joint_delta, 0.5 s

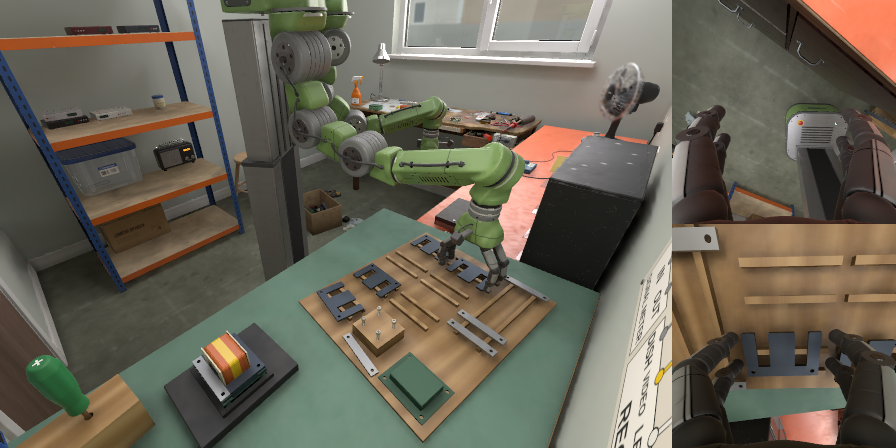R joints 28 9 56 39 133 130 -34, 520 -432 891, 0 0 -100, -75 66 0, 101, tips 18 -59 147, 18 59 147, -18 59 147, -18 -59 147. L joints 8 -21 58 70 51 -135 132, 450 251 846, 0 0 -100, 0 -100 0, 126, tips 18 74 147, 18 -74 147, -18 -74 147, -18 74 147. Torso joints 728. Base. Camera 349 -1036 1378, -19 82 -54, 98 21 -3

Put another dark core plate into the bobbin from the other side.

R500499484507512481512494t500506499i500496499m500496499r500504499 B500500500
